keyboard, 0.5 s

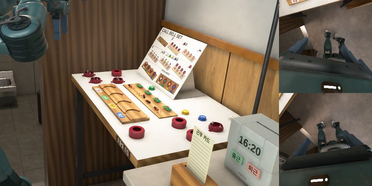R -318 244 954, 0 100 0, 1 0 -100, 110. L -276 247 1165, -1 100 0, 0 0 -100, 110. Base. Camera 575, 3 37 93, 100 -7 0

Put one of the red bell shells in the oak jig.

B 53 13 2.6
